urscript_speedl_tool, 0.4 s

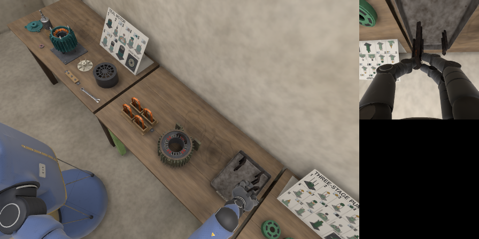R 447 1138 218, 58 69 43, -59 0 81, 5, tips 0 -14 176, 15 13 178, -15 13 178. Base. Camera 1360, 7 88 47, 100 -8 0

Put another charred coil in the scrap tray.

speedl(in_tool([0.129, 0.002, 0.124, -0.01, -0.02, 0.01]), a=5)
rq_move(255)
set_thumb([0.000, 0.000, 0.000])
set_index([0.000, 0.000, 0.000])
set_middle([0.000, 0.000, 0.000])
set_base([0.000, 0.000, 0.000])
